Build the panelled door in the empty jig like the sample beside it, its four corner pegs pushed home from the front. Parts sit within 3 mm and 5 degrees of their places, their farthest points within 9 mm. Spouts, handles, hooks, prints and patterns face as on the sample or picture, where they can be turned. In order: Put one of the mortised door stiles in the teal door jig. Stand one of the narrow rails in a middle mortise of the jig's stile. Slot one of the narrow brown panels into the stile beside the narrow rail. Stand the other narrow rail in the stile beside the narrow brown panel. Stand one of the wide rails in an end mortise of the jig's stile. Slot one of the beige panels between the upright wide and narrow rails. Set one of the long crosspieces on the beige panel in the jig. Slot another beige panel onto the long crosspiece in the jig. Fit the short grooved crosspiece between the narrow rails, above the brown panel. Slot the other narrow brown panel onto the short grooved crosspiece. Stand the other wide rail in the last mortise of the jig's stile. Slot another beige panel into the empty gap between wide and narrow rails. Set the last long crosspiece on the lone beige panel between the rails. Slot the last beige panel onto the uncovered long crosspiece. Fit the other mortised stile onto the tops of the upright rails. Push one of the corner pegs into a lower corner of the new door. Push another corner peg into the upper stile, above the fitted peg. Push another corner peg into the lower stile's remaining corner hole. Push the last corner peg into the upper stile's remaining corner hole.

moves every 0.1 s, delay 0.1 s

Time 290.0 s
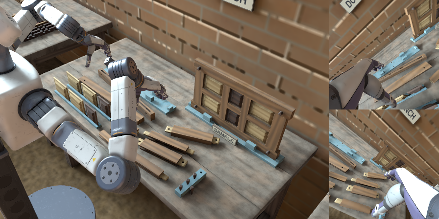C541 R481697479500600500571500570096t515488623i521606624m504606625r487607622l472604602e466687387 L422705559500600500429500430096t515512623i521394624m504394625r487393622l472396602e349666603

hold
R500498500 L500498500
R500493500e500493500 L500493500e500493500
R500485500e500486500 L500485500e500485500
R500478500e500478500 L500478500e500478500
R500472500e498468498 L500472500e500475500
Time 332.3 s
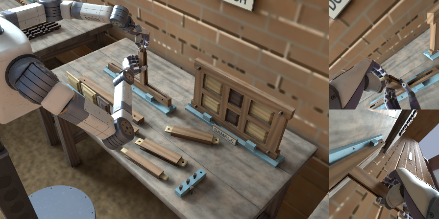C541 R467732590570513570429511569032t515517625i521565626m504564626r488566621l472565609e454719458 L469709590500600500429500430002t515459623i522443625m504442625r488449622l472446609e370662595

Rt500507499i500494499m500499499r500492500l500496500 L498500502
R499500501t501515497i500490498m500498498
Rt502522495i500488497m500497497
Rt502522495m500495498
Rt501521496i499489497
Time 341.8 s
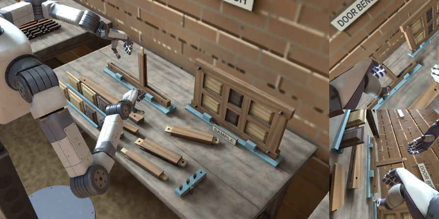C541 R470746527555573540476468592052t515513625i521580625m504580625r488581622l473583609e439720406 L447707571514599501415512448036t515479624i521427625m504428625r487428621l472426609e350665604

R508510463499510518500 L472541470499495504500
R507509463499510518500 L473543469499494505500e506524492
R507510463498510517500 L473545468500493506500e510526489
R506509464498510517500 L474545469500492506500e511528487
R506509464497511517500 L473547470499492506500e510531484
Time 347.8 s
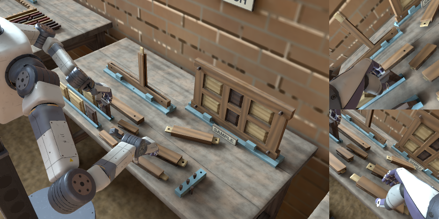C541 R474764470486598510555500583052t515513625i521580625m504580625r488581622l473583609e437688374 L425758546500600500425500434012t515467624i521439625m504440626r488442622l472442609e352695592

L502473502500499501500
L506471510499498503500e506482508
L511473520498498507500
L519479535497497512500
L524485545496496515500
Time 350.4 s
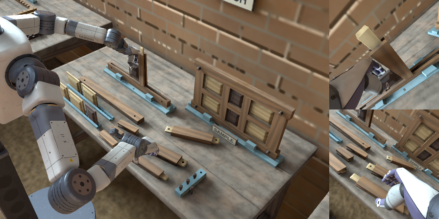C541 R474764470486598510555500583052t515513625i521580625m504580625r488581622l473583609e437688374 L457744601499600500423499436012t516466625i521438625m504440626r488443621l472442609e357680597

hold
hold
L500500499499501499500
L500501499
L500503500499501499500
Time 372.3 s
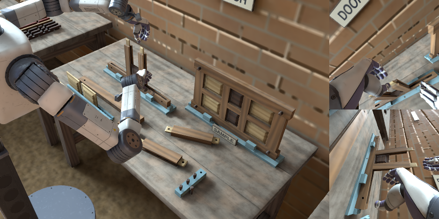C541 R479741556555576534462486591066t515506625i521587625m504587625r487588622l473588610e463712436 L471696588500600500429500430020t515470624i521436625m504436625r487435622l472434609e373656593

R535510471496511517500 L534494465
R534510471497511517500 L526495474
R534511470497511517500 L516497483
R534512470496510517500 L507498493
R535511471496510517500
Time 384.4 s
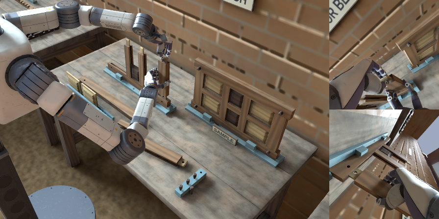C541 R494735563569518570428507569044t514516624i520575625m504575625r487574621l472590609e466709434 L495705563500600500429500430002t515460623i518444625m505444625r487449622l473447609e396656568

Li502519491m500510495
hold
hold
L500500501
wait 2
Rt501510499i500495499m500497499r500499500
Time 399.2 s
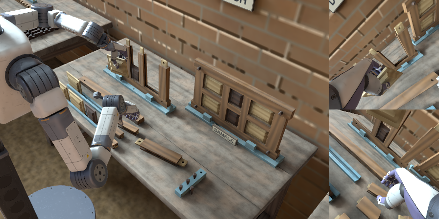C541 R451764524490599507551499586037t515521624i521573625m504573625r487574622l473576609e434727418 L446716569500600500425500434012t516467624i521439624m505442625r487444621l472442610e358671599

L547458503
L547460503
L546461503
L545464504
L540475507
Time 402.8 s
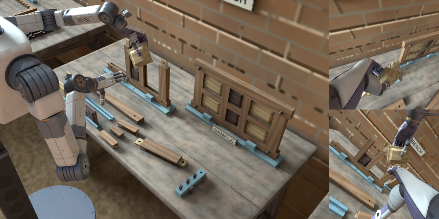C541 R439729535537589527557455569096t515474615i521621614m504622615r488623611l471619590e417736432 L469700565526583451428484433012t515467624i521439624m505441625r488444621l472442610e363676596

R493473501516503488500 L481513489481498491500
R494474500517503489500e494499488 L481513489481498491500
R495475499518502489500 L481512490481498491500
R495476499519502489500 L481513489481498491500
R496478499518502490500 L482513489481498491500
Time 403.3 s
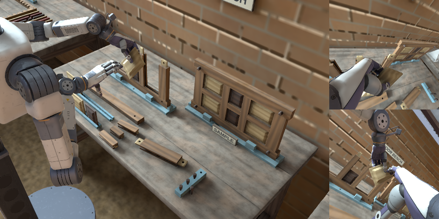C541 R437715536554569547549428549096t515472614i521622614m504623615r488623611l471619590e412736427 L460705559540559430427475437012t515467624i521439624m505441625r488444621l472442610e346691596

R496479500517502490500 L481513488481498491500
R500483503515502492500 L482513488481498491500
R503490506512501493500 L484512489483498491500
R507497507 L488510492487498493500e478514492
R508502507 L492506495491499496500
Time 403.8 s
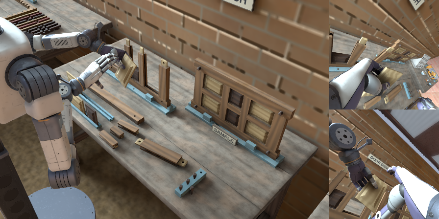C541 R437706538564547561539412527096t515472614i521622614m504623615r488623611l471619590e411735425 L452710553550529418424468443012t515467624i521439624m505441625r488444621l472442610e330704591

R506503504 L496503498495500498500
L498501499
hold
Lm500507497r501504498
hold
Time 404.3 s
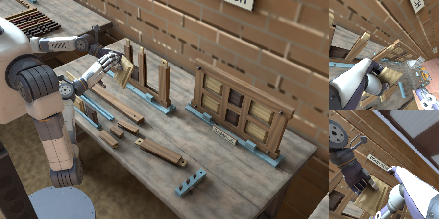C541 R438707539564547561539412527096t515472614i521622614m504623615r488623611l471619590e413735426 L451711552551522417424467445012t515467624i521439624m505441625r488444621l472442610e326706590

hold
R502501502
R504503504501500500500
R508506509e508500507
R512509512501501499500
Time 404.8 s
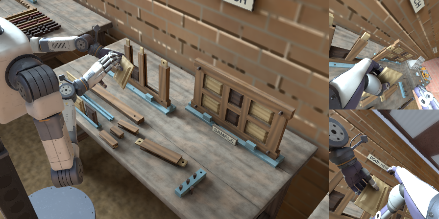C541 R440707540564546561539412526096t515472614i521622614m504623615r488623611l471619590e413735426 L451711552551522417424467445012t515467624i521439624m505442625r488444621l472442610e326706590

R515511515
R516512516
R515511516
R514510514501501500500
R510508511
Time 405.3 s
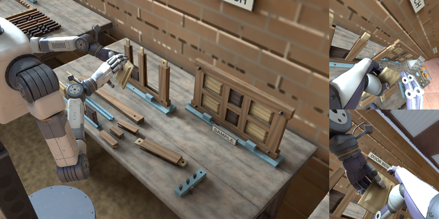C541 R447713548565545561538411525096t515472614i521622614m504623615r488623611l471619590e417736432 L451711552551522417424467445012t515467624i521439624m505442625r488444621l472442610e326706590

R507506507
hold
hold
hold
R500500500t500505503i500495504m500494504r500496503l501498503
hold
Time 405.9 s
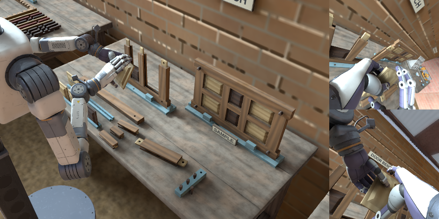C541 R449715550565545561538411524096t515472614i521622614m504623615r488623611l471619590e418736434 L451711552551522417424467445012t515467624i521439624m505442625r488444621l472442610e326706590

Ri500494504m500494504r500496503l500496504
Ri500494504m500495503r500496503l500495505
Ri500494503m500495503r500496503l500495504
Rt500501501i500496502m500495503r500496503l500495504
Rt500503502i500500499m500495503r500496503l500496503
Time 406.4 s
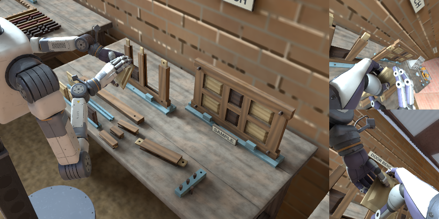C541 R449715550566545561538411524096t515477617i521614620m504614621r488616616l472612597e418736434 L451711552551522417424467445012t515467624i521439624m505442625r488444621l472442610e326706590

Rt500504502i500501499m499500500r500495503l500496503 Li499509497r500503499
Rt500501500i500498501m500499500r500493504l500496503
Rt500505502i500494503m500497501
Rt500510503i500491503m500494501r500498501
Rt500512504i500492503r500497501
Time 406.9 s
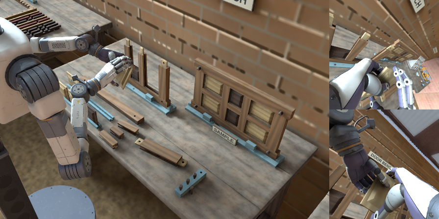C541 R449714550566545561538411524096t515479618i521613620m504612622r488611620l472606601e418736434 L451711552551522417424467445012t515467624i521439625m504442625r488444621l472442610e326706590

Rt499511503r500496501
Rt498509503m501494501
Ri500490503
hold
hold
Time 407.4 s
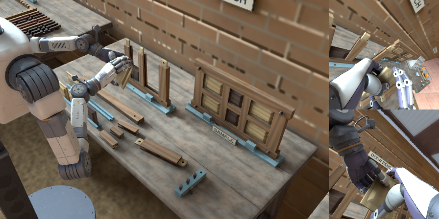C541 R449715550566545561538411524096t515481619i521613620m504612622r488611620l472605602e418736434 L451711552551522417424467445012t515467624i521439625m504442625r488444621l472442610e326706590

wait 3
Lt500492498i500505499m500504499r500502499
Rt497509502r500497501 Lt500501500i500501500m500501500r500501500
Lt500502500i500498500m500498500r500498500l500498500
Lt500504500i500496500m500496500r500496500l500495500
Lt500509500i500490500m500492499r500487500l500490500
Lt500508500i500488500m500488500r500490500l500486500
Lt500505500i500494500m500492500r500490500
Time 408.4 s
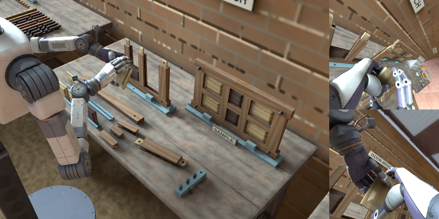C541 R449715550565545561538411525096t515481619i521613619m504612622r488611620l472605602e418736434 L451711552551522417424467445027t515475624i521431625m504435625r488435621l472434610e326706590

Li500500501
Rt498507502i500490504m500493502 Li500502500
hold
hold
hold
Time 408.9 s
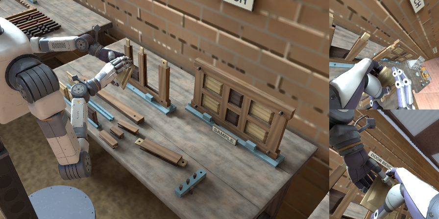C541 R449715550565545561538411524096t514480619i521612620m504612623r488611620l472605602e418736434 L451711552551522417424467445034t515478624i521429625m504429625r488428621l472426610e326706590

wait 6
L499500501
L498499504
L494497510
L490495517
L486494522
L485493524
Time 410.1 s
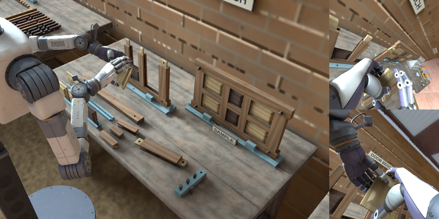C541 R449715550565545561538411524096t514480619i521612620m504611623r488611620l472605602e418736434 L449710555551522417424467445034t515478624i521429625m504429625r488428621l472426610e324704591

L487494521
L491496516
L496498508
L499499503
hold
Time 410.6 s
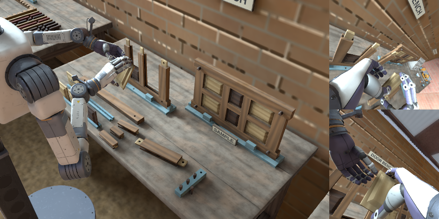C541 R449715550565545561538411524096t514480619i521612620m504611623r488611620l472605602e418736434 L443708564551522417424467445034t515478624i521429625m504429625r488428621l472426610e318701594

hold
R502499499502500500500 L502497500502500501500t500501500i500499500m500499500r500499500l500499499
R505497498505501501500 L504494499504500503500
R510495496510501502500 L509489498508500505500l500499500
R513494495515502503500t499507501i499491503r501498501 L514485496512500507500
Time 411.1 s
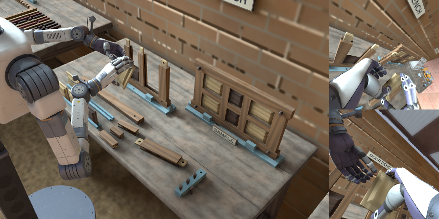C541 R450714550566543562539410520096t514480619i521612620m504611623r488611620l472605602e418736434 L444706564550526418424467444035t515478624i521428625m504428625r488427621l472425609e319700594

R516493494518502504500 L517480496515501509500
R518492493520503505500 L519479496517501510500
R519492493520503505500e508499503 L519478496518500510500
R518492494520503505500 L519479496518500510500
R516492496519502505500 L519478496517500510500
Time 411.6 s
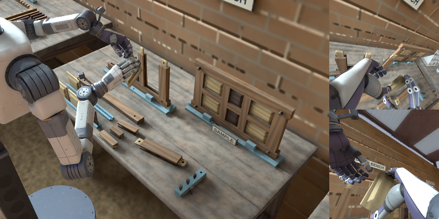C541 R459710547566527570546412491096t515480618i521612620m504611623r488611620l472605602e420735434 L452698563543554428429471436036t515479624i521428625m504428625r488427621l472425609e334691599

R515493497519502506500 L519478495517500510500
R514493499518502508500 L519479495517500510500
R513494501518502509500 L519479495517501510500e540464497
R511495505517501511500 L519480495517501510500
R510496508516500513500e503500518 L519482494516501509500
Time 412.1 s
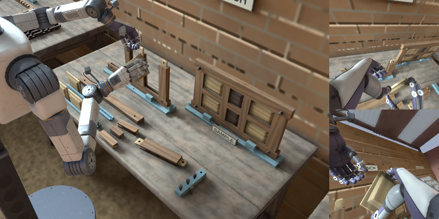C541 R466706547566513574556426463096t515480618i521612620m504611623r488611620l472605602e421736439 L461689561531578447433478429036t515479624i521428625m504428625r488427621l472425609e354676600

R508496511514499514500e513497518 L516490493513500507500
R506497512513498514500e519495517 L513497493510500505500
R504498511510498512500e512496514 L508505494506500503500
R502499508507499509500e504499510 L504507495
R500499505504499505500e499500506 L501506497500500500500
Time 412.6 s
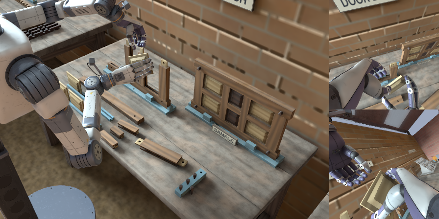C541 R469705552561510578571449451096t515480618i521612620m504611623r488611620l472605602e425734447 L468687559523589461434484426036t515479624i521428625m504428625r488427621l472425609e368665595

hold
Rt499507502i500490503r499497501
hold
hold
L501502499
L501506497
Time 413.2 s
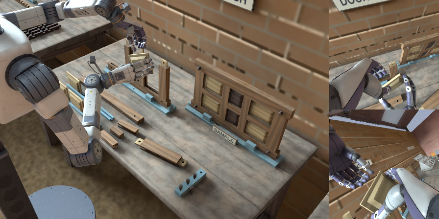C541 R469705553561510579573453450096t515480618i521612620m504611623r487611620l472605602e425734449 L468688558523589461434484426036t515479624i521428625m504428625r488427621l472425609e368666595

L503512494
L504517492500499500500
L505521490
Rm501494501r501498500 L505522489
L506521489
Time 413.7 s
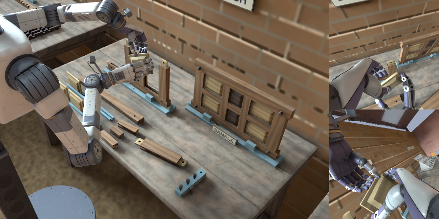C541 R469705553561510579573453450096t515480618i521612620m504611623r487611620l472605602e425734449 L469694556523589461435484426036t515479624i521428625m504428625r488427621l472425609e370669593

L505519490500499500500
Rr500500499 L504516493
L502510495
L501505498
Rr500501499
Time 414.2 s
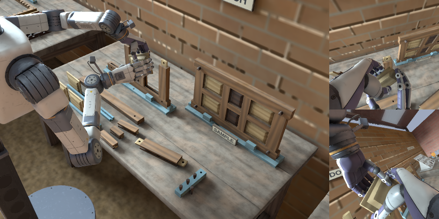C541 R469705553561510579573453450096t515480618i521612620m504611623r488611619l472605602e425734449 L472702551523589461436484425036t515479624i521428625m504428625r488427621l472425609e372674590

L500500500
Lt500495500i500504500m500505500r500505500l500505500
hold
Lt500495500i500504500m500505500r500505500l500505500
Lt500496500i500504500m500505500r500505500l500505500
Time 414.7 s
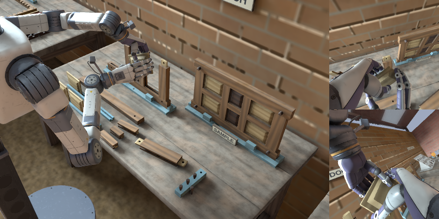C541 R469705553561510579573453450096t514480618i521612620m504611623r488612618l472605602e425734449 L472703551523589461436484425029t515475624i521431625m504432625r488431621l472429609e372674590

Lt500496500i500504500m500505500r500504500l500505500
Lt500496500i500504500m500505500r500505500l500506500
Lt500496500i500504500m500505500r500505500l500506500
Lt500496500i500504500m499500500r500505500l500506500
Lt500496500i500504500m500499500r500505500l501506500
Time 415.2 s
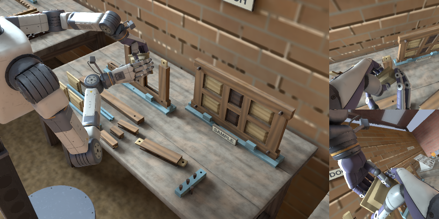C541 R469705553561510579573453450096t514480618i521612620m504611623r488612618l472605602e425734449 L472703551523589461436484425017t515469624i521437625m504438626r488438621l472437609e372674590

Lt500500499i501500500m500501500r500501500l501503500
Lt501493498i500503499m500504499r500502499
Lt501485495i500507497m500506498r500503499
Lt502480494i499510497m500506498l500500499
Lt502482494l500501499
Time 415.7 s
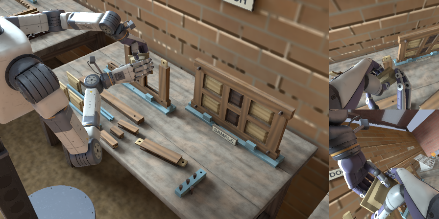C541 R469705553561510579573453450096t514480618i521612620m504611623r488612618l472605602e425734448 L472703551523589461436484425012t515467624i521439625m504439625r487440622l473441610e372674590

Lt502482494r501504499
Lm501506498
Rt501507502m500494501
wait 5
Rt499504501i500495502m500497501
Rt499500500i500500501m500500501
Rt498498499i500502499m500502499r500502498l500502498
Rt503496498i500504497m500504497r500505497l500504497
Rt502492495i500509493m500511491r500509494l500512490
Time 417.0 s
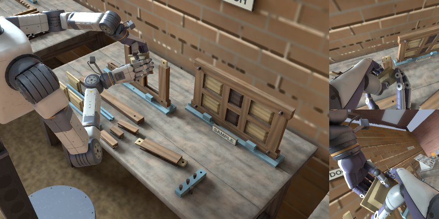C541 R469705553560510579573453450096t514479618i521614620m504613623r488613617l472605602e425734448 L472703551523589461435484425012t516466624i521439625m504440626r488441622l472441609e372674590

Rt502491494r500509495
Rt498495496r500506496l499510492 Lt500482493i500510496
Rt499499499
Rl499504496
Rr500501500l499503497
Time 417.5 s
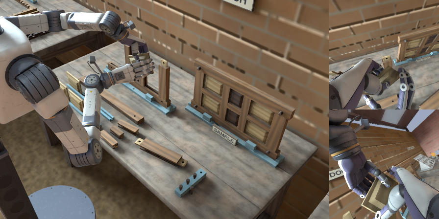C541 R469704553561510579573453450096t515470612i521623613m504624614r488623611l472617593e425734449 L472703551523589461436484425012t516466624i521438625m504440626r488442622l473442609e372674590

hold
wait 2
Lt499483494r500503499
hold
hold
R499500498
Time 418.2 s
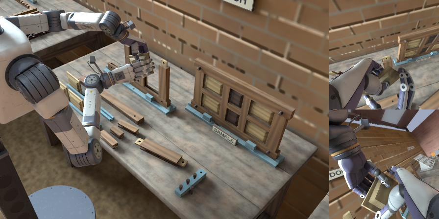C541 R469705553561510579573453450096t515470613i521623613m504624614r488624611l471619590e425734449 L472703551523589461436484425012t516466624i521438625m504440626r488442622l473442609e372674590

R497500495
R492499490
R487497484
R484497479
R482497477
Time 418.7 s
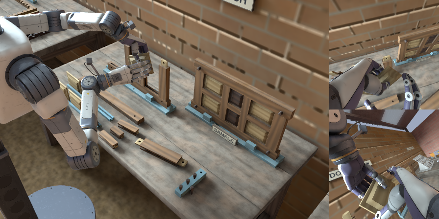C541 R465704548561510579573453450096t515470613i521623613m504624614r488624611l471619590e424735445 L472703551523589461436484425012t516466624i521439625m504440626r488442622l473442609e372674590

R485497481
R489498486
R494499492
Lt498483494i499510497m500506497r500504498
hold
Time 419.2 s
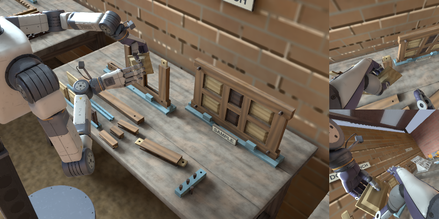C541 R460703541561510579573453450096t515470613i521623613m504624614r488624611l471619590e420736438 L472703551523589461436484425012t516466624i521439625m504440626r488442622l473442609e372674590

hold
hold
Rt500504503i500496504m500497502r500499501
Rt502509507i500488509m500492506r500495504l500498502
Rt500514509i500487509m500488509r500489507l500493506
